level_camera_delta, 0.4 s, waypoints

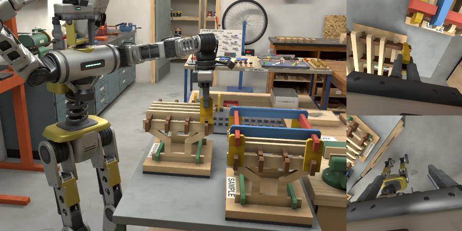R -308 170 1206, 0 100 0, -66 0 -75, 110. L 117 378 1238, 5 100 -1, -14 0 -99, 12. Base. Camera 661, 0 32 95, 100 -1 0

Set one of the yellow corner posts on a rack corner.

R500500500 L501510500499500499488 B500500500
